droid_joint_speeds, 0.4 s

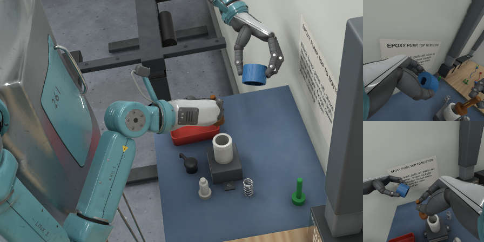R joints 9 11 -49 125 -19 -68 101, 401 32 217, 38 73 -57, 89 -46 0, 0, tips 14 34 124, 18 54 126, 6 45 63. L joints 59 45 -73 79 127 -37 -3, 510 115 212, -28 -77 -57, -94 35 0, 45, tips 15 -16 124, 21 -76 125, 4 -76 125. Torso joints 526. Camera 337 -719 955, -1 70 -72, 98 -12 -13

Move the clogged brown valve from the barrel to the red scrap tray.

[0.08, -0.22, -0.29, -0.58, -0.01, 0.48, 0.01, 1.00, 0.000, 0.000, 0.000, 0.000, 0.000, 0.000, 0.000, 0.000, 0.000, 0.00, 0.00, 0.00, 0.00, 0.00, 0.00, 0.01, 0.69, 0.000, 0.000, 0.000, 0.000, 0.000, 0.000, 0.000, 0.000, 0.000, 0.000]
